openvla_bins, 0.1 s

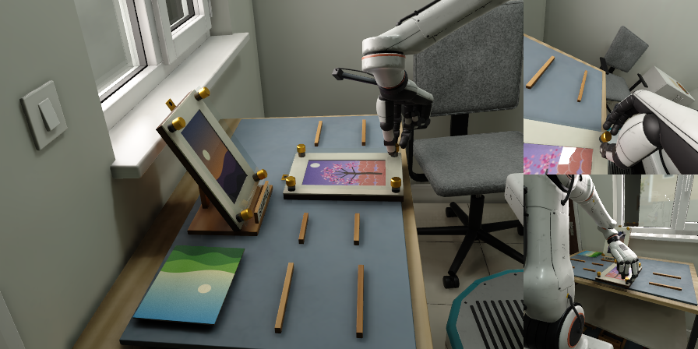R 332 -78 1287, 9 89 45, 56 -42 71, 26, tips 20 43 177, 34 90 178, 9 90 178, -14 57 88, -31 56 80. Base. Camera 632, -10 -88 -47

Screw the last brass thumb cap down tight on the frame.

128 128 128 127 119 123 40 128 130 128 128 126 128 128 125 128 128 128 130 128 128 128 128 128 128
